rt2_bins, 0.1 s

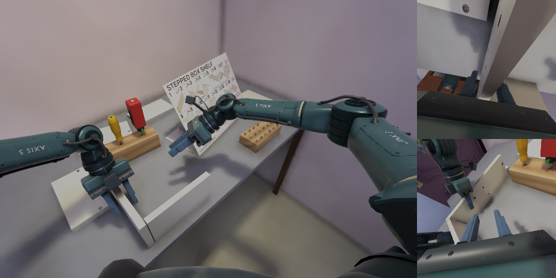R 537 -89 159, 1 85 -52, 92 -21 -34, 34. L 452 78 82, -40 -17 -90, 37 -93 1, 40. Base. Head -22 42. Camera 107 -31 579, 69 -28 -67, -37 -93 0

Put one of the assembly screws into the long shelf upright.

0 128 128 128 128 128 128 177 128 128 146 128 128 128 163 128 128 128 128 128
